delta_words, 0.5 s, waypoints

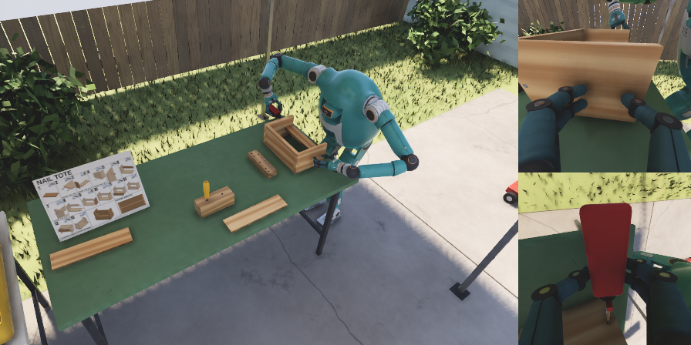R 175 1288 1966, 38 93 4, 80 -34 50, 35, tips 0 -24 144, 12 28 147, -12 28 147. L 413 1285 1518, -62 25 75, 78 4 63, 48, tips 0 32 145, 12 -33 146, -12 -33 146. Base. Camera 1359, 3 68 73, 100 -5 0

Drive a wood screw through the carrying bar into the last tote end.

R right 5 up 1 near 7 tipnear 1 tipright 1 close 15t500538478i500466486m500464485 L left 4 away 7 ccw 1 open 6t500505501i500499500m500500500 B500500500
